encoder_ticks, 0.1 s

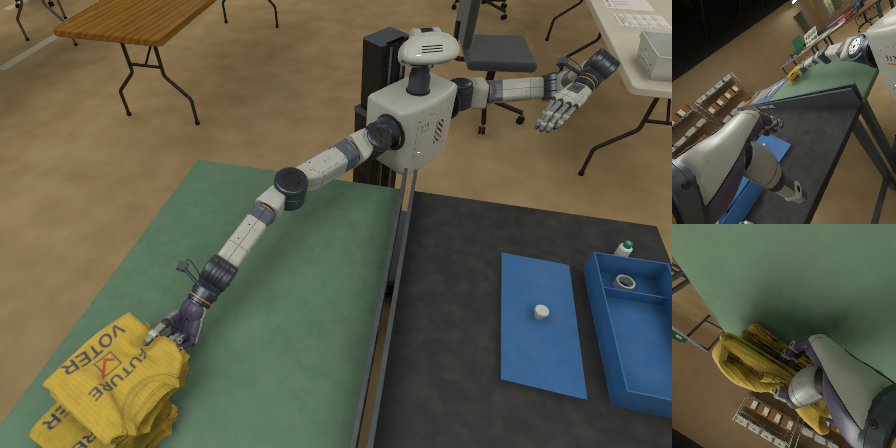R joints 52 92 -67 26 77 -18 -150, 228 -1079 884, 24 -93 28, 8 -27 -96, 31, tips 15 30 124, 24 76 126, 7 76 125, -10 42 59, -22 40 53. L joints 95 50 -55 97 134 -78 -32, 451 121 1048, 0 -39 -92, 3 92 -39, 96, tips 15 12 123, 21 -105 124, 4 -106 125, -13 -107 122, -27 -101 104. Torso joints 455. Camera 872 -1085 1769, -53 46 -71, 66 75 0
2638,3094,1284,2339,2921,1849,343,31,15,30,124,24,76,126,7,76,125,-10,42,59,-22,40,53,3128,2616,1427,3153,3576,1160,1688,96,15,12,123,21,-105,124,4,-106,125,-13,-107,122,-27,-101,104,455

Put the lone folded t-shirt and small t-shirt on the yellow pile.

2643,3084,1289,2320,2936,1851,314,16,16,36,123,24,72,125,6,72,125,-10,42,59,-21,40,53,3128,2617,1428,3153,3576,1160,1687,96,15,12,124,21,-105,124,4,-106,125,-13,-106,121,-28,-104,102,455
